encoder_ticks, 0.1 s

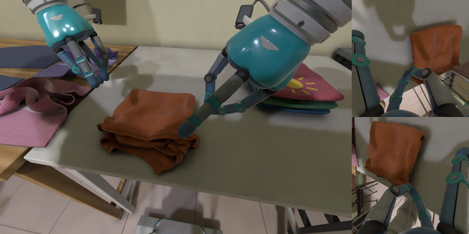R joints 67 41 -73 124 -114 66 38, 336 -24 96, 6 42 -90, -50 -77 -40, 0, tips 0 -5 124, 96 0 109, 0 6 124, -96 0 108. L joints 56 66 -61 112 -85 70 -3, 405 222 90, -8 -36 -93, 57 -78 25, 0, tips 0 5 124, 96 0 108, 0 -6 124, -92 0 112. Torso joints 410. Base. Head 9 46. Camera 157 12 243, 69 10 -72, 15 -99 0
2813,2509,1217,3463,754,2800,2477,0,0,-5,124,96,0,109,0,6,124,-96,0,108,2690,2797,1350,3318,1079,2840,2011,0,0,5,124,96,0,108,0,-6,124,-92,0,112,410,0,0,2048,2146,2569

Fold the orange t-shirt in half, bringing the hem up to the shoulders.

2822,2480,1218,3461,735,2840,2560,0,0,0,121,94,0,111,0,-4,119,-93,0,111,2724,2760,1335,3278,1080,2878,2085,0,0,-2,119,92,0,111,0,7,116,-91,0,113,410,0,0,2048,2146,2569
